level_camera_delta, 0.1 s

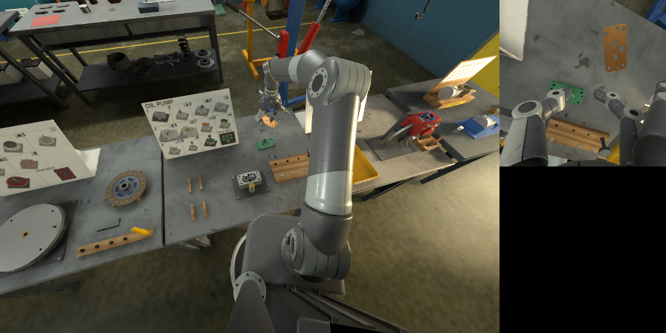R 98 675 685, 0 100 -1, 82 1 57, 39, tips 0 -32 176, 30 124 157, 0 30 178, -30 125 157. Base. Head 8 60. Camera 792, 0 87 50, 100 0 0

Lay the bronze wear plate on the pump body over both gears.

R511518547501489500501t500499500i500499500m500500500r500500500 B500500500 E500500
